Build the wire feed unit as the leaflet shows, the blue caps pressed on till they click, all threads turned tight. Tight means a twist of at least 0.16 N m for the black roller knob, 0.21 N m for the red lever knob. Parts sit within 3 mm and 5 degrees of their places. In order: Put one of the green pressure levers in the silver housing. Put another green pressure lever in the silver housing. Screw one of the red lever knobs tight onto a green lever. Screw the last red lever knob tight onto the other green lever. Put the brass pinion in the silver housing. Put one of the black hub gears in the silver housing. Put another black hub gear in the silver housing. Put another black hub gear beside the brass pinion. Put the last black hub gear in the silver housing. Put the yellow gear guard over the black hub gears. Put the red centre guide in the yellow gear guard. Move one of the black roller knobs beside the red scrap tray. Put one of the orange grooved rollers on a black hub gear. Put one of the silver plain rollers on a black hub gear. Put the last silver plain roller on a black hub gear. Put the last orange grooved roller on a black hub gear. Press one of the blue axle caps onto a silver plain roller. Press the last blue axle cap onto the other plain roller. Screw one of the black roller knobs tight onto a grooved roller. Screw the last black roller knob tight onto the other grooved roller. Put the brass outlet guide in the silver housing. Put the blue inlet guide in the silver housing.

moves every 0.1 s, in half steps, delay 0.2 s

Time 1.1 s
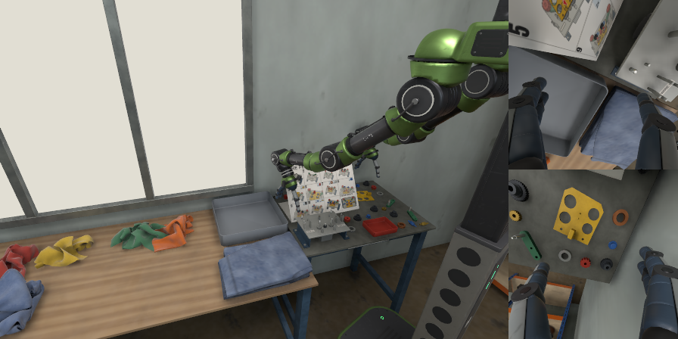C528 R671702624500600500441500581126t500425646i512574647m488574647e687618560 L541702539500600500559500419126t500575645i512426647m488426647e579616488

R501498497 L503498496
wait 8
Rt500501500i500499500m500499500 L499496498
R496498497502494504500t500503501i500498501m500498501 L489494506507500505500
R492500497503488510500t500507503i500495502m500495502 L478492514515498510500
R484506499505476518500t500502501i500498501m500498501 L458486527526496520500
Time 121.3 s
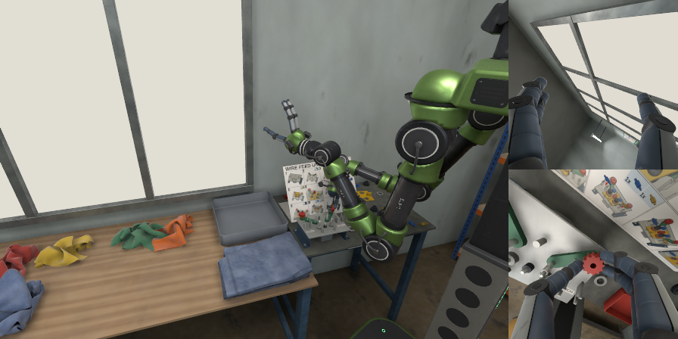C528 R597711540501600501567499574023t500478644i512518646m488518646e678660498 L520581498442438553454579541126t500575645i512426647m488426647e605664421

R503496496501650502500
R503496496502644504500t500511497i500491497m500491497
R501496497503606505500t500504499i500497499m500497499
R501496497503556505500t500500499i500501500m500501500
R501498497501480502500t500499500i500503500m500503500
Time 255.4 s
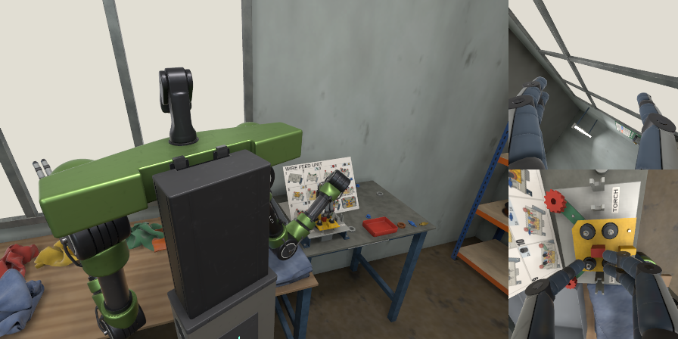C528 R577698519505599514540510409029t500477645i512523646m488523647e522698458 L316619457442438553454579541126t500575645i512426647m488426647e400703381

R366524512500410423500
R369530508494406424500
R373532508488406425500
R381532506484404427500
R386532506480404427500
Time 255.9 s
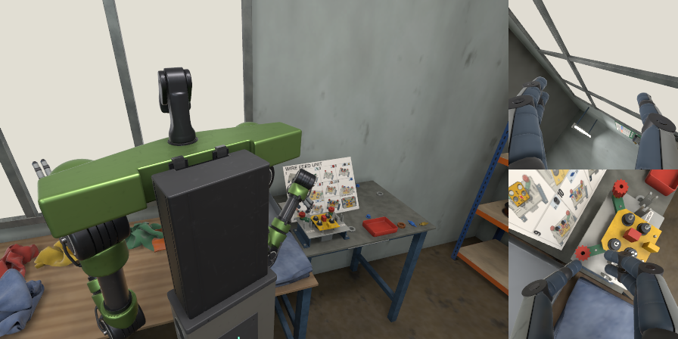C528 R552700523542586528582478447033t500474645i512524646m488524647e500703445 L315619457442438553454579541126t500575645i512426647m488426647e400703381

R390530506479402430500
R392530505477400431500
R396528505476398433500
R400528507476398436500
R408522514477398440500
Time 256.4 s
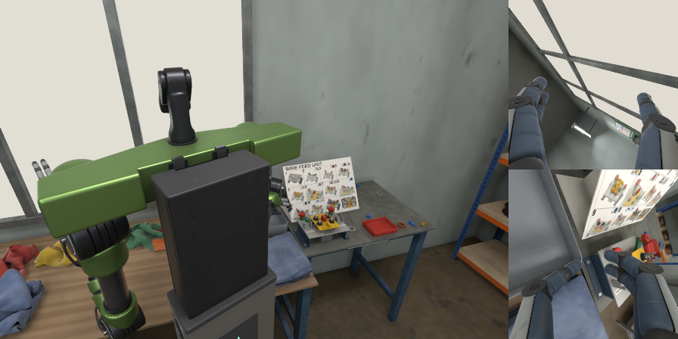C528 R530706525555567550574433510033t500474645i512524646m488524647e493703428 L315619457442438553454579541126t500575645i512426647m488426647e400703381

R419514522478398441500
R434504533480400445500
R444496540481402447500
R455490548481406447500
R462486552478410446500
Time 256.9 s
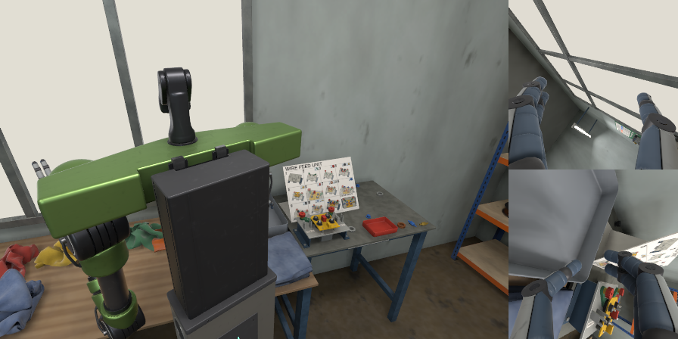C528 R513709531537558573517419556033t500474645i512524646m488524647e496702424 L315619457442438553454579541126t500575645i512426647m488426647e400703381

R465484554477412444500
R467484553474416441500
R467482553471418441500
R467482553466420439500
R466480556460424437500
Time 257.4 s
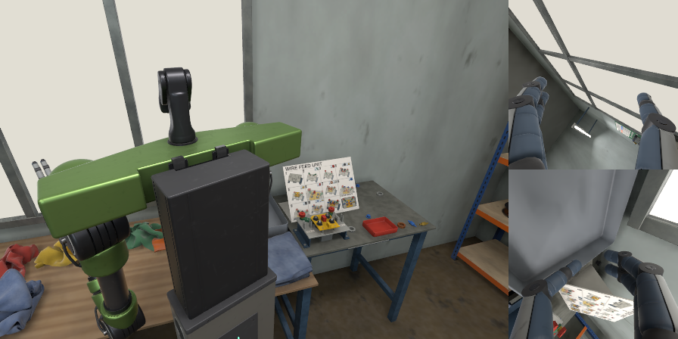C528 R505707542512561578452435559033t500474645i512524646m488524647e497703435 L315619457442438553454579541126t500575645i512426647m488426647e400703381

R466480556456426437500
R462478561452430439500
R465480566447434442500
R481486580443444451500
R505494592441458461500
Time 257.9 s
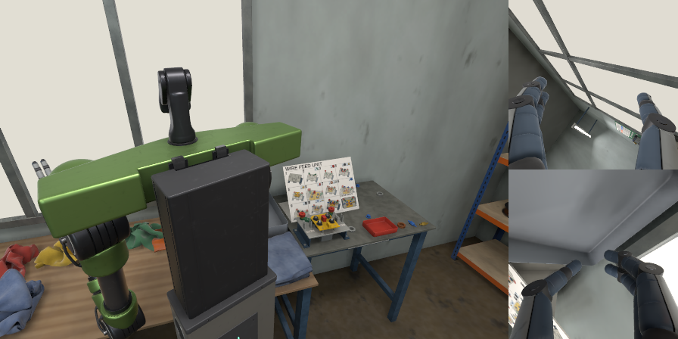C528 R498703553504580560408479534033t500474645i512524646m488524647e493702457 L315619457442438553454579541126t500575645i512426647m488426647e400703381

R537504596449480477500
R564514593462498488500
R582522583478508496500
R590528577492510497500
R592530572501506497500
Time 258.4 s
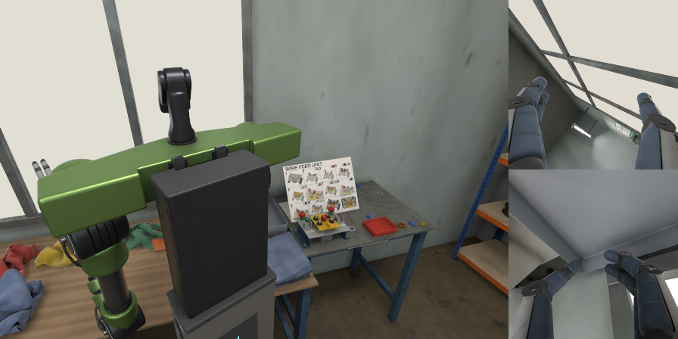C528 R503704571512595530402507516033t500474645i512524646m488524647e491693483 L315619457442438553454579541126t500575645i512426647m488426647e400703381

R594530571508502494500
R593530569511500494500
R593532569512498493500
R593530569512498493500
R592532567512498493500
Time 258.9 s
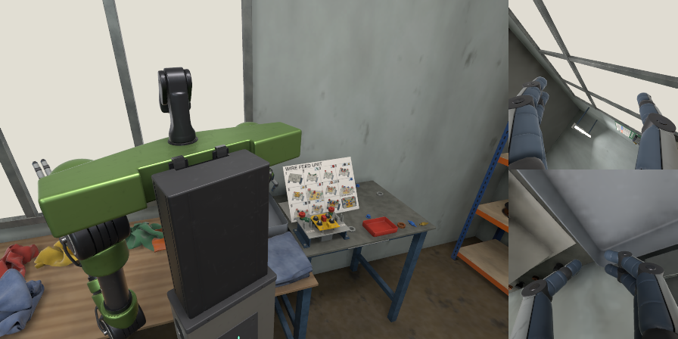C528 R522710585515594529402510519033t500474645i512524646m488524647e497688491 L315619457442438553454579541126t500575645i512426647m488426647e400703381

R591530565512502493500
R588530560510504493500
R582526554509508491500
R577524548506510490500
R570520538504512491500
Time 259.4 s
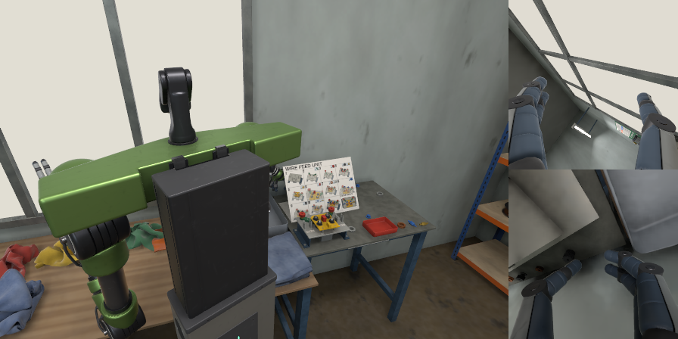C528 R540717598520592535403513520033t500474645i512524646m488524647e503683498 L316619457442438553454579541126t500575645i512426647m488426647e400703381

R560518532501514493500
R551514523499514494500
R543510518499512494500
R532508513499510494500
R524504508500508496500
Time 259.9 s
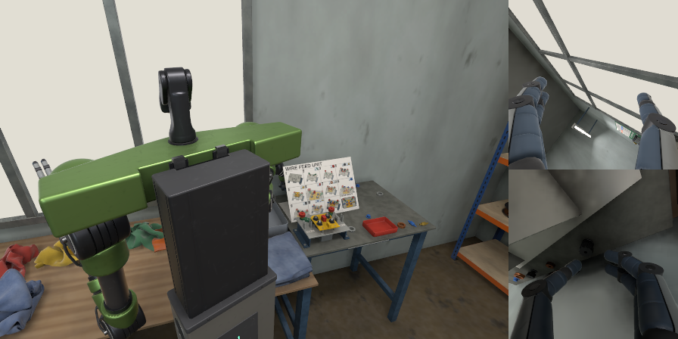C528 R553721605527590533406518528033t500474645i512524646m488524647e508674507 L316619457442438553454579541126t500575645i512426647m488426647e400703381

hold
hold
hold
hold
hold
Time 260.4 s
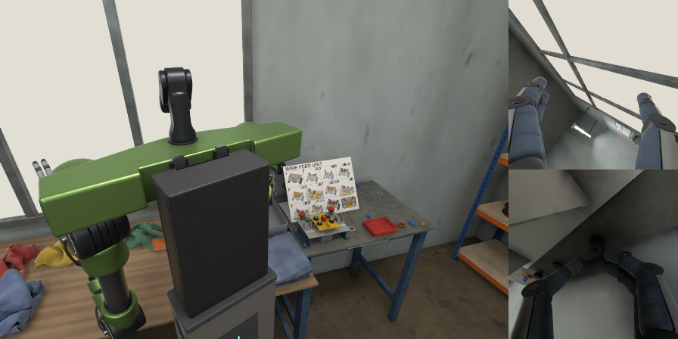C528 R557722607531590532408520532033t500474645i512524646m488524647e509671510 L316619457442438553454579541126t500575645i512426647m488426647e400703381

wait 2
R502514495t500499500i500502500m500502500
R503528492
R503540492
R501540493
R500532496
R499524498500500500500t500503500i500496500m500496500
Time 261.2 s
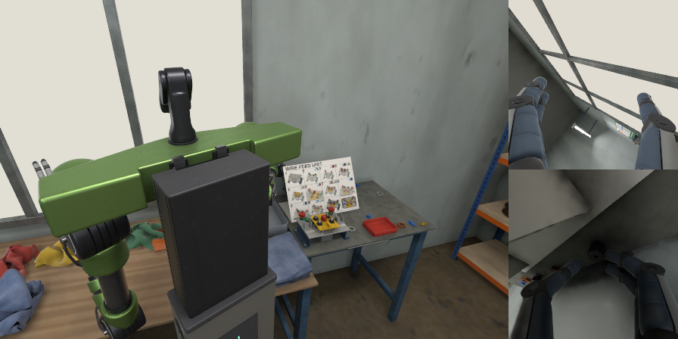C528 R558728606531590532408521532036t500473645i512526646m488526647e509671509 L316619457442438553454579541126t500575645i512426647m488426647e400703381

R499512498500502500500t500511500i500488500m500488500
Rt500501500i500499500m500499500
Rt500504499i500497499m500496499
R500498496500500500500t500501500i500499500
Rt500505499i500495499m500495499
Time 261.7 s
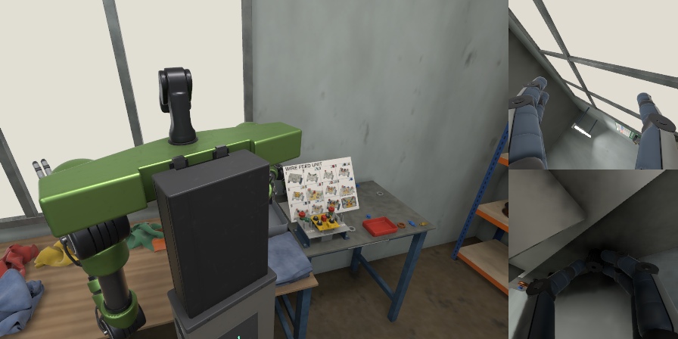C528 R558731606531590531408521533026t500478645i512521646m488521647e509670510 L315619457442438553454579541126t500575645i512426647m488426647e400703381

Rt500507498i500493498m500493498
Rt500508497i500493498m500492498
hold
hold
R499494498t500507498
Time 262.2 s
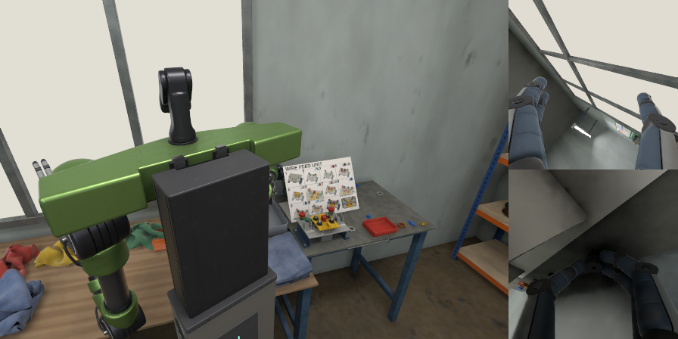C528 R558731606531590531408521533021t500481644i512518646m488519646e509671510 L316619457442438553454579541126t500575645i512426647m488426647e400703381

R499488498500498500500
R496474497
R491462496500496500500
R474460493500490504500
R455462487497480508500
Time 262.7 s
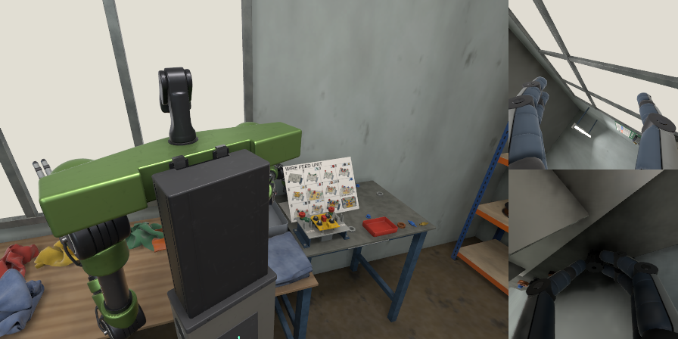C528 R557728606531590532407521532021t500481644i512518646m488519646e509671509 L316619457442438553454579541126t500575645i512426647m488426647e400703381

R431464480497472511500
R414464469497470511500
R403454458496472509500
R401444448496476505500
R399432438496482502500
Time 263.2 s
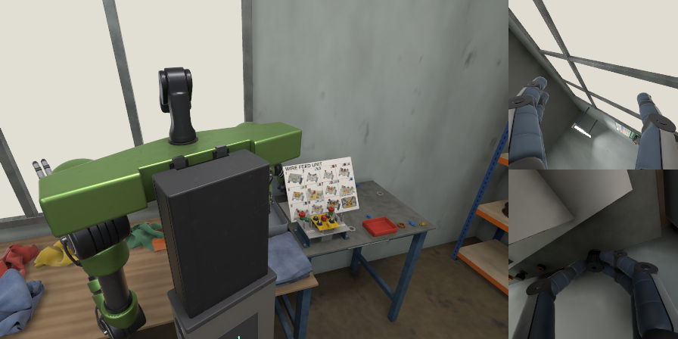C528 R544721603520592534402515516021t500481644i512518646m488519646e504680501 L316619457442438553454579541126t500575645i512426647m488426647e400703381

R402426429497486499500
R406424416499488498500
R415428402499490498500
R429444381499492498500
R446462363499494498500
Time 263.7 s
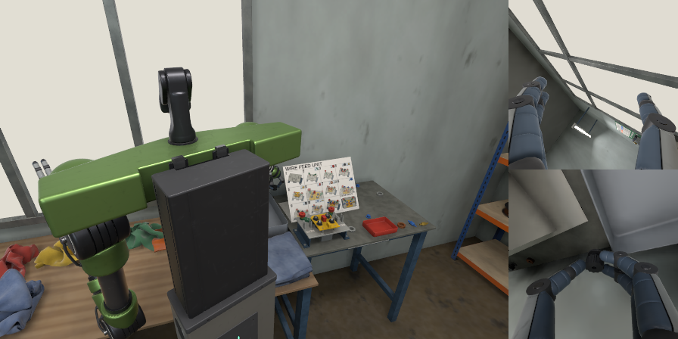C528 R525708589516592535401516505021t500481644i512518646m488519646e497689490 L315619457442438553454579541126t500575645i512426647m488426647e400703381

R468482348
R485496338
R504502335500498500500
R523502337
R553492350500498500500
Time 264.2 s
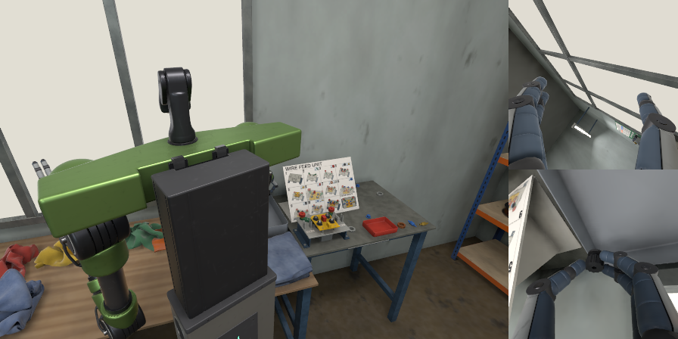C528 R517703561516592536401516502021t500481644i512518646m488519646e495699467 L315619457442438553454579541126t500575645i512426647m488426647e400703381

R583482366500498500500
R611468388502498499500
R629460405
R639454420501498497500
R644452429
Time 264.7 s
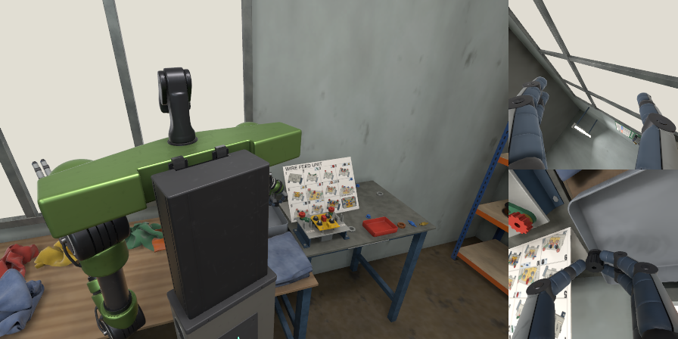C528 R532700535515592537401516500021t500481644i512518646m488519646e497703446 L315619457442438553454579541126t500575645i512426647m488426647e400703381

R648452438501498497500
R652456450
R659468471503498496500
R660482495
R661498522504498498500
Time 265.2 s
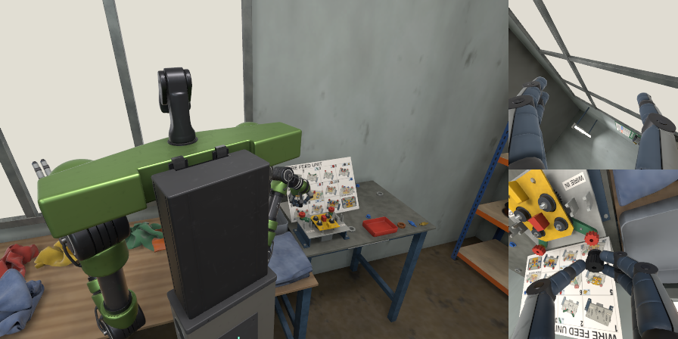C528 R560691523515591538401517498021t500481644i512518646m488519646e502703449 L315619457442438553454579541126t500575645i512426647m488426647e400703381

R657508542502498499500
R654516557502498499500
R650524566502498499500
R642534568504498498500
R635546567504498498500
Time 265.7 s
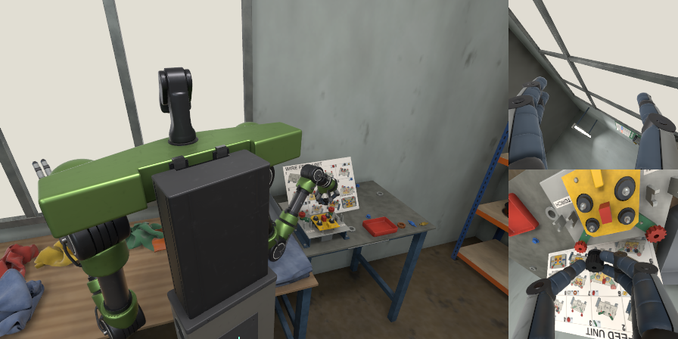C528 R592693530514591539401517497021t500481644i512518646m488519646e518698461 L315619457442438553454579541126t500575645i512426647m488426647e400703381

R622560565
R609572562501498497500
R595582556501498497500
R583588551
R568590543
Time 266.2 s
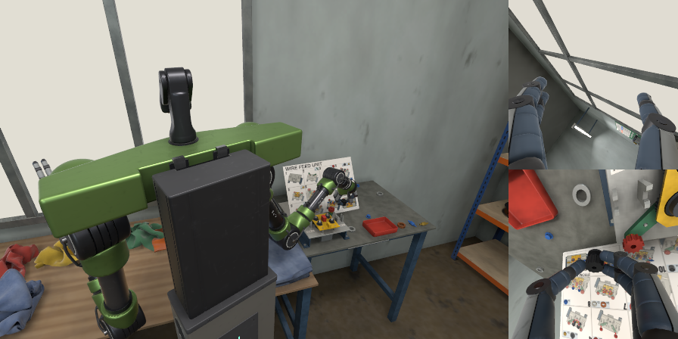C528 R616704542514591540402517495021t500481644i512518646m488519646e531692469 L316619457442438553454579541126t500575645i512426647m488426647e400703381

R554590537
R537586528
R523578517502498499500
R510564511
R502548504
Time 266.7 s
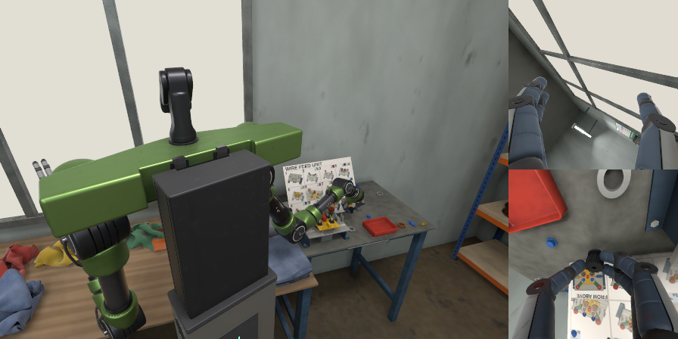C528 R628722549514591540402518495021t500481644i512518646m488519646e536688472 L316619457442438553454579541126t500575645i512426647m488426647e400703381

R500528500
hold
hold
hold
Rt500506499i500495499m500492498
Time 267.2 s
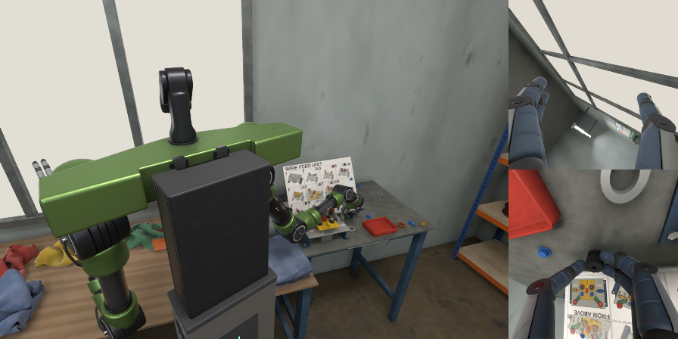C528 R628728549514590541402518494021t500481644i512518646m488519646e536688472 L315619457442438553454579541126t500575645i512426647m488426647e400703381

hold
hold
hold
R499498498
R499498498501500502500
R499500498501498506500
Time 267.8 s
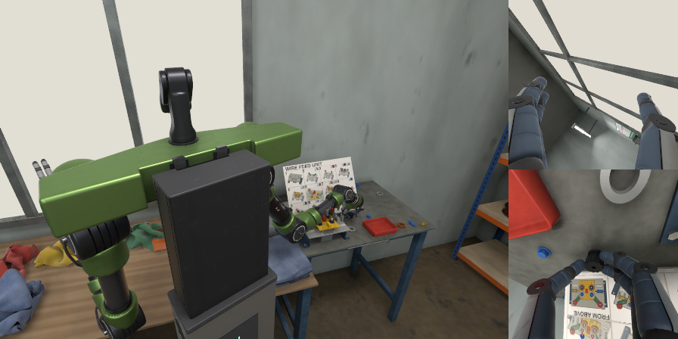C528 R628728549514590541402518494021t500480645i512518646m488518647e536688472 L316619457442438553454579541126t500575645i512426647m488426647e400703381

R501502497
R501506497
R501510497
R501510497
R499512498
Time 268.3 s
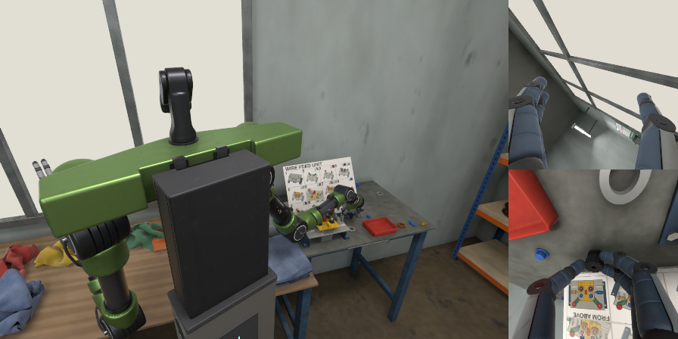C528 R628729549511591541401515493021t500480645i512518646m488518647e537688472 L316619457442438553454579541126t500575645i512426647m488426647e400703381

R499510498
hold
hold
R501500497
hold
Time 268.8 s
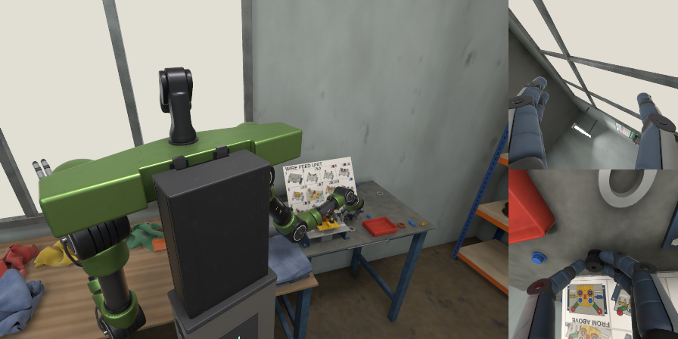C528 R628731549511590541401515493021t500480645i512517646m488518647e537688472 L315619457442438553454579541126t500575645i512426647m488426647e400703381

hold
Rt500505498i500497499m500494498
Rt500502500i500499500m500498500
Rt500499500i500501500m500501500
Rt500498500i500502500m500502500
Rt500497500i500503500m500503500
R499500498500502500500t500496500i500505500m500504500
R499498498t500495500i500506500m500505500
Ri500505500
hold
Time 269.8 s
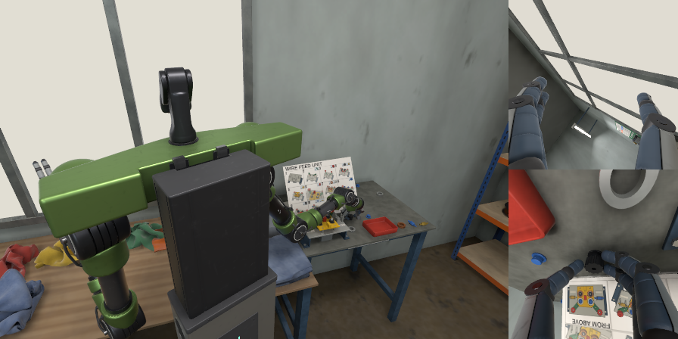C528 R628732549511591541401515493029t500476645i512522647m488523647e537688472 L316619457442438553454579541126t500575645i512426647m488426647e400703381

hold
hold
R501496497
R501488497e502490499 L498492496e500492500
R501474497e502476499 L498476496e500476500
R499454498e500458500 L498456496e498460501
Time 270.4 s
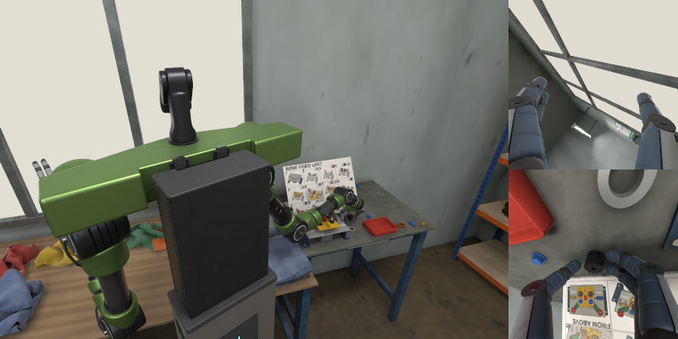C528 R628731549511591541401515494036t500473645i512526647m488526647e537688472 L316619457442438553454579541126t500575645i512426647m488426647e400703381

R499438498e500448500 L500440496e496448505
R499432498e501444502 L500432496e492442506
R499432498e503442501 L501434497e494442505
R499436498e503442501 L501438497e496442505
R501440497e502442499 L501442497e498444501
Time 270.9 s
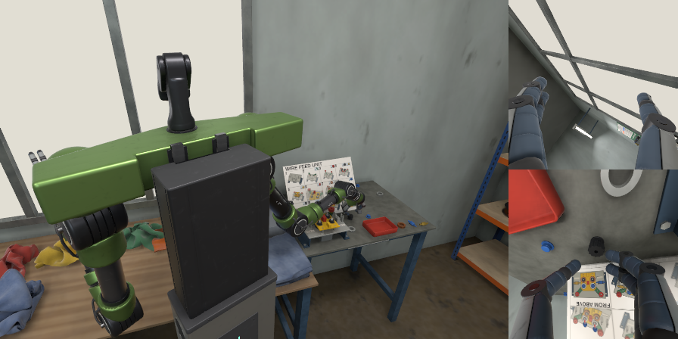C528 R628721550512591541401515494036t500473645i512526647m488526647e537678472 L315608457442438553454579541126t500575645i512426647m488426647e399693382

R501442497e502444499 L500442496e500444500
R500444496e502444499 L500444496e502444499
R498452496e500444500 L498452496e508444494
R498466496e500454500 L498468496e511456492
hold
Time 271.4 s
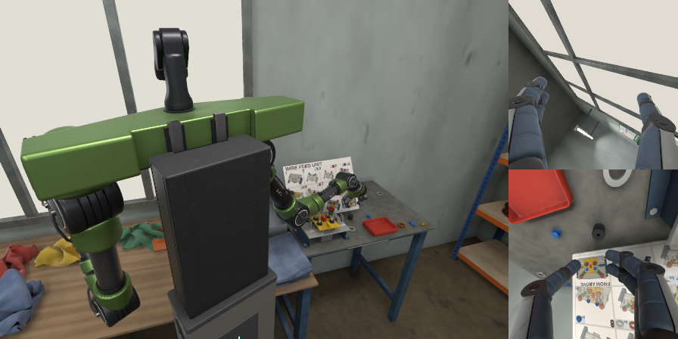C528 R628710549511591541401515494036t500473645i512526647m488526647e537667472 L316597457442438553454579541126t500575645i512426647m488426647e399682382

hold
hold
hold
R487480496500498500500
R468464490498494501500t500499500i500501500m500501500
R424456481494486501500
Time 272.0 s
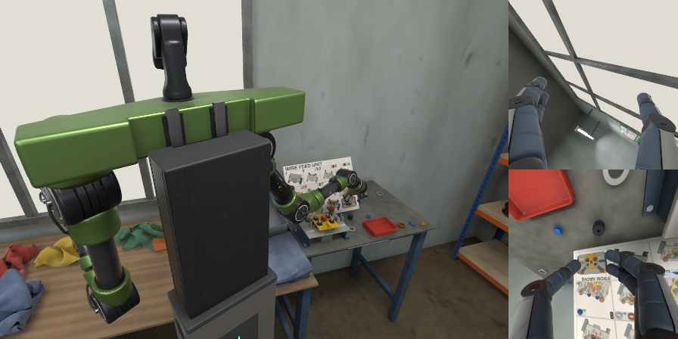C528 R628708549511591541401515494036t500473645i512526647m488526647e537664472 L315595458442438553454579541126t500575645i512426647m488426647e400679381

R383458471490476503500
R351466465488470502500
R334472463486466503500t500499500i500501500m500501500
R327476459485466501500
R326478460485466501500i500501500
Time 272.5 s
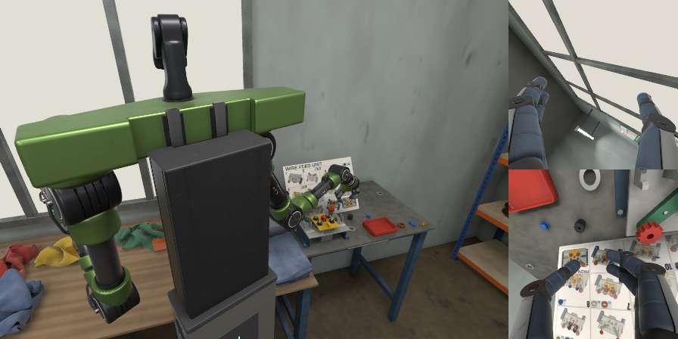C528 R610701546506593537403514481038t500472645i512527647m488527647e524671465 L315595457442438553454579541126t500575645i512426647m488426647e400679381

R326480460485466501500
R326480460485466501500t500499500i500501500m500501500
R325478459484466499500
R325478459484466499500i500501500m500501500
R325478459483466498500
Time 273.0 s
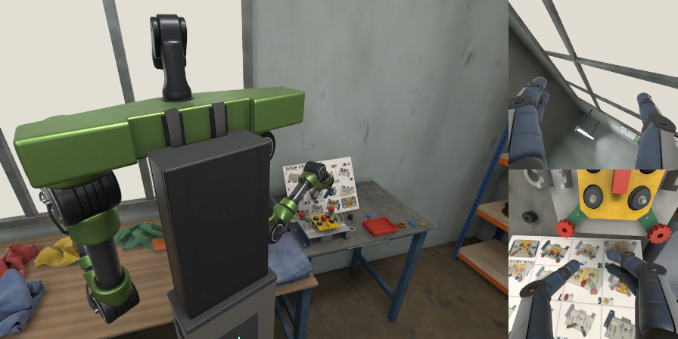C528 R575697540499596528410511459040t500471645i512528647m488528647e507678454 L315595458442438553454579541126t500575645i512426647m488426647e400679381

R325480459484466499500t500499500i500501500m500501500
R325480459483466498500
R326480460485466497500i500501500m500501500
R326480460485468497500
R326480460485468497500t500499501i500501500m500501500
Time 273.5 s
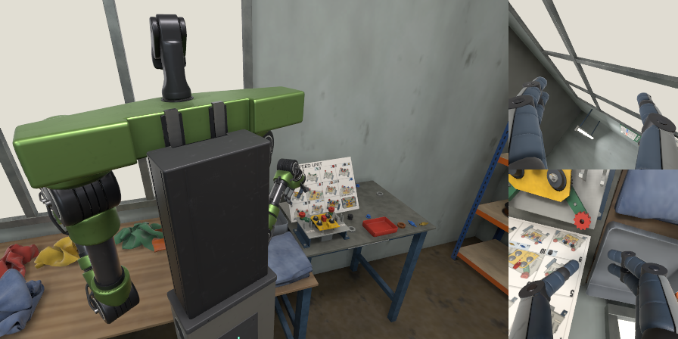C528 R540693533496599516422507438042t500470645i512529647m488529647e497679442 L315595457442438553454579541126t500575645i512426647m488426647e400679381

R325480459485468497500
R327480459486468494500t500499500i500501500m500501500
R340482462488470495500
R359484468488474495500
R389488474492480497500
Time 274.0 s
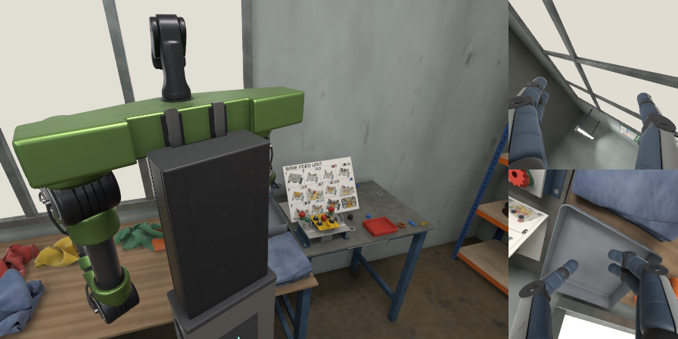C528 R506689526498600506437503422044t500469646i512530647m488530647e496679436 L315595457442438553454579541126t500575645i512426647m488426647e400679381

R418490482493486499500
R451494489496490500500
hold
hold
hold
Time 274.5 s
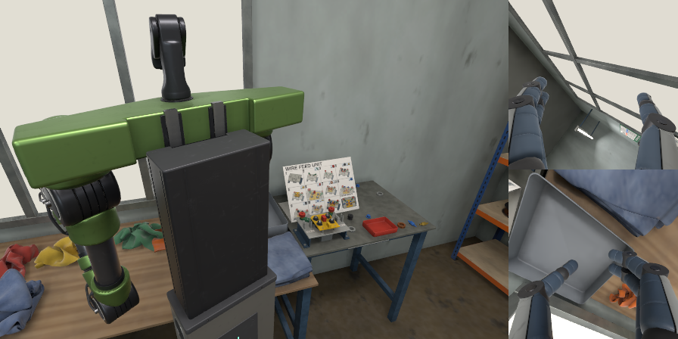C528 R487687522500600501447501415044t500469645i512530647m488530647e497679438 L315595457442438553454579541126t500575645i512426647m488426647e400679381

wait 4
R502500499
hold
hold
R502500499 B499499500
B492497500
B483492500
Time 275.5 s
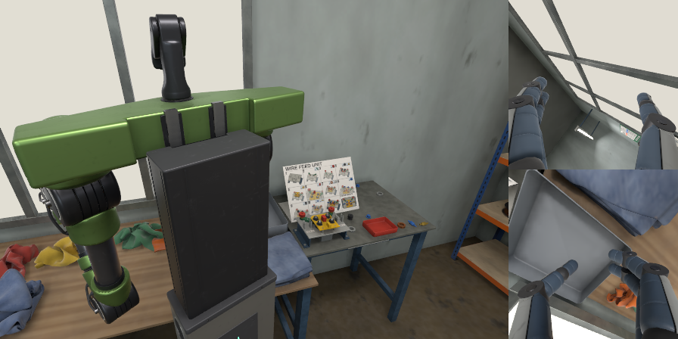C528 R487687522500600500447500415044t500469645i512530647m488530647e497679438 L315595457442438553454579541126t500575645i512426647m488426647e400679381

B473487500
B464483500
B455480500
B449476501
B444473501
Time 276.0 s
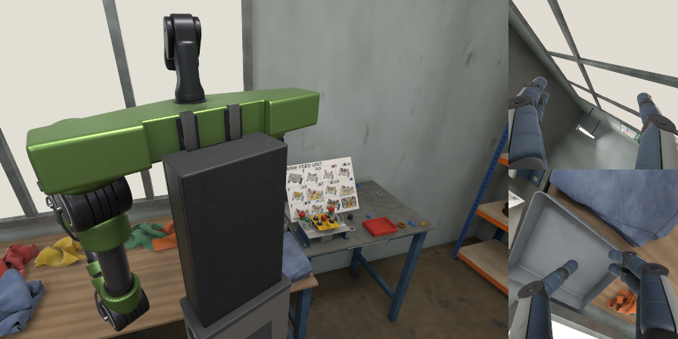C528 R501687514500600500447500415044t500469645i512530647m488530647e511679429 L329595449442438553454579541126t500575645i512426647m488426647e414679373

B440472500
B437471500
B435470500
B435470501
B437471501
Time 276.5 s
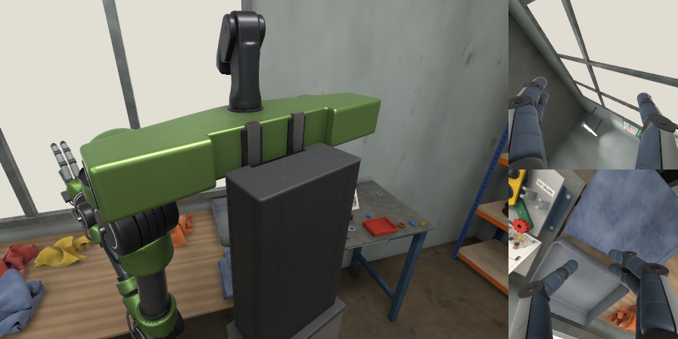C528 R531687498500600500447500415044t500469645i512530647m488530647e541679413 L360595432442438553454579541126t500575645i512426647m488426647e444679356

B441472501
B445474500
B451477500
B458481500
B467485500
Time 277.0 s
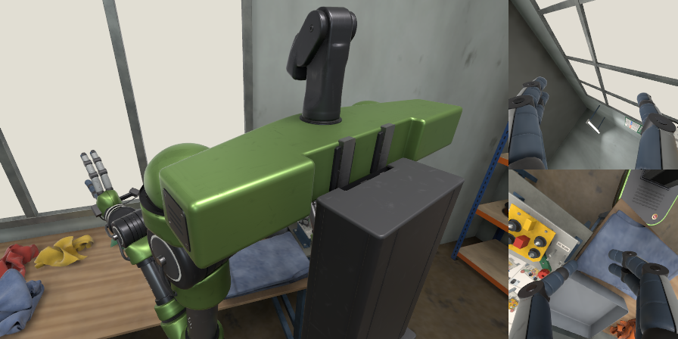C528 R560687482499600500448500415044t500469645i512530647m488530647e570679398 L389595416442438553454579541126t500575645i512426647m488426647e473679340

B475489500
B485493500
B494496500
B499494500
B499487500
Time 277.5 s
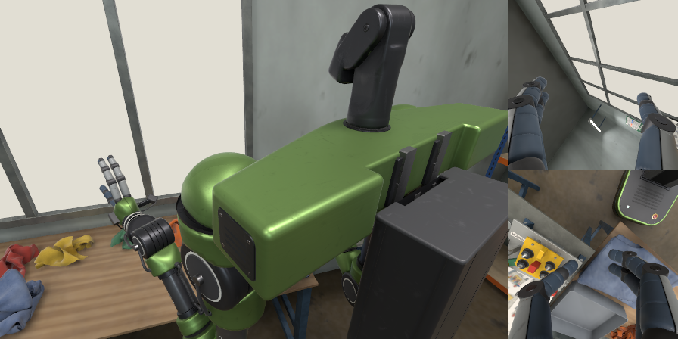C528 R571687475499600501448500415044t500469645i512530647m488530647e581679391 L400595409442438553454579541126t500575645i512426647m488426647e484679334

B498477500
B498468500
B497459500
B496451500
B495445501
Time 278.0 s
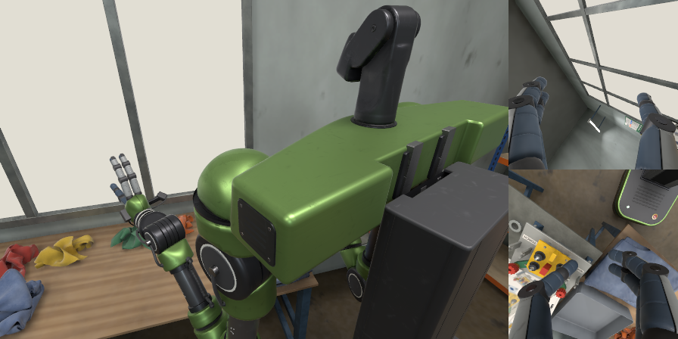C528 R581687482500600501448500415044t500469645i512530647m488530647e592679398 L410595416441438553454579541126t500575645i512426647m488426647e495679341

B496440501
B496435500
B495432500
B494430500
B494429500
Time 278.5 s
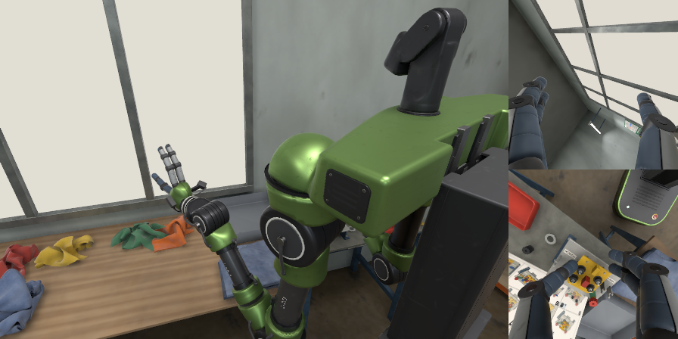C528 R608687499500600500448500415044t500469645i512530647m488530647e619679415 L437596433441438553454579541126t500575645i512426647m488426647e522679358

B495429500
B495431500
B495434500
B495439501
B496444501
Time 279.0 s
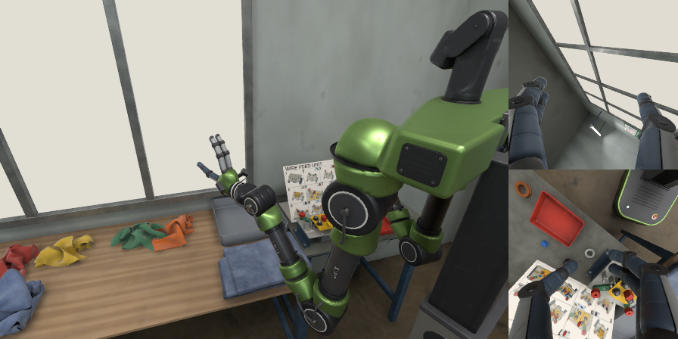C528 R639687518500600500448500415044t500469645i512530647m488530647e650679434 L468595453441438553454579541126t500575645i512426647m488426647e553679377

B496451500
B497458500
B497466500
B498474500
B499484500
